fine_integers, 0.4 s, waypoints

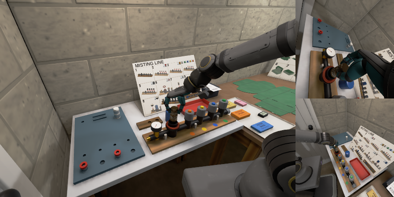R 359 173 964, 0 0 -100, 49 87 0, 23, tips 13 21 104, 20 56 105, 6 58 105. Camera -81 320 1283, 86 -8 -50, -11 -99 -3
35852,17297,96427,8029,30361,36,2314,1272,2097,10442,2050,5567,10527,584,5776,10492

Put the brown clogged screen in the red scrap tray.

46856,8402,94734,10740,29494,37,821,1377,3639,9964,1915,4774,10322,547,4940,10220
